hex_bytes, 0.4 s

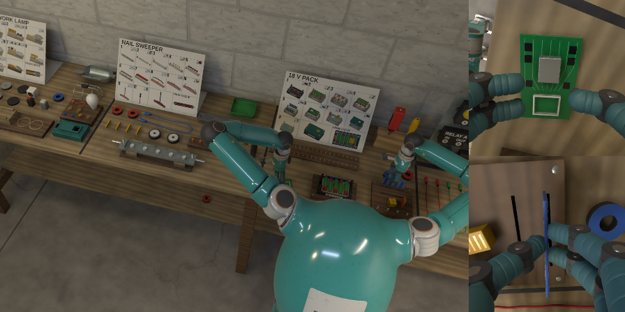R 753 1404 1104, 0 100 0, 24 0 97, 0, tips 0 -9 145, 12 8 146, -12 7 147. L 262 1426 1102, 1 100 0, -5 0 100, 33, tips 0 25 129, 12 -25 131, -12 -25 130. Base. Camera 1485, 5 76 65, 100 -6 0

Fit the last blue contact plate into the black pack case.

B8A65670A7DF78B7FFFFF800800800800800800800800800800800800800800800BD5800800800800800800800800800800800800
